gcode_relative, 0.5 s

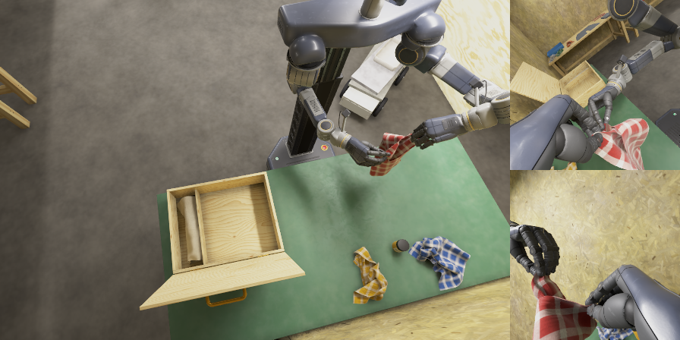R 396 30 1151, 38 91 -13, 84 -29 45, 0, tips 14 45 124, 22 53 126, 2 48 126, -13 47 122, -27 48 109. L 398 106 1251, -11 -5 -99, 15 99 -7, 0, tips 16 -46 121, 17 -59 126, 4 -58 125, -13 -52 122, -27 -54 109. Base. Camera 710 -538 2060, -38 9 -92, 24 97 0

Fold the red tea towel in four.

T1 G91 G1 X14.3 Y-32.8 Z5.1 A-4.3 B5.1 C2.2 S0.0
T2 G91 G1 X7.8 Y3.2 Z-1.4 A-1.2 B1.3 C12.5 S0.0
